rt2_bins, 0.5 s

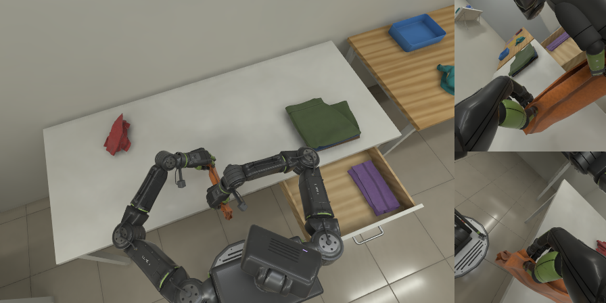R 328 34 966, -1 -22 -98, -5 98 -22, 4, tips 15 40 123, 21 58 126, 3 59 126, -13 53 122, -27 53 110. L 501 39 966, 1 -23 -97, -4 97 -23, 0, tips 19 -45 122, 20 -63 127, 4 -57 125, -13 -51 122, -27 -53 109. Base. Camera 43 90 2066, 41 -12 -90, -33 -94 -2

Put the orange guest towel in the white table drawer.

0 128 128 128 128 128 128 255 128 128 128 128 128 128 128 128 128 128 128 128 128 128 128 128 128 128 128 128 128 255 128 128 128 128 128 128 128 128 128 128 128 128 128 128 128 92 1 128
